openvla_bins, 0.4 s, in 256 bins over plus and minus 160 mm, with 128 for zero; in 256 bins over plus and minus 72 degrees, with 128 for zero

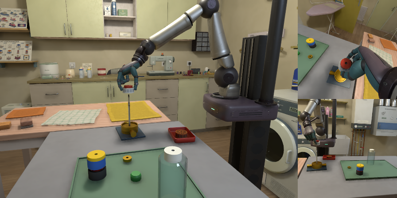R -96 -52 880, 10 98 -18, -97 5 -22, 31, tips 15 14 124, 15 76 125, 6 45 63, -10 43 56, -22 42 51. Base. Camera 1187, 0 -97 -22

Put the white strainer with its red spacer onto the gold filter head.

129 135 130 128 128 128 42 128 128 128 128 128 128 128 128 128 128 128 128 128 128 128 128 128 128
